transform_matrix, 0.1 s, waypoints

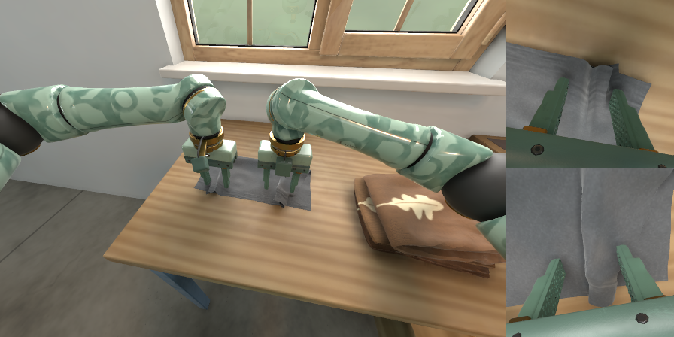R 568 7 802, 0 0 -100, 3 -100 0, 55. L 548 171 802, 0 0 -100, -1 100 0, 44. Base. Head 12 43. Camera 269 17 1133, 71 15 -68, 20 -98 0
right matrix: 1.000 0.032 0.001 0.568 0.032 -0.999 -0.005 0.007 0.001 0.005 -1.000 0.802; gripper: 0.055
left matrix: -1.000 -0.007 -0.001 0.548 -0.007 1.000 0.001 0.171 0.001 0.001 -1.000 0.802; gripper: 0.044
base: 0.000 0.000 0.000
head: 0.201 0.752

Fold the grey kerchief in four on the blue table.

right matrix: 1.000 0.027 -0.002 0.567 0.027 -1.000 -0.003 0.007 -0.002 0.003 -1.000 0.798
left matrix: -1.000 -0.009 -0.003 0.549 -0.009 1.000 0.002 0.171 0.003 0.002 -1.000 0.798
base: 0.000 0.000 0.001
head: 0.199 0.745
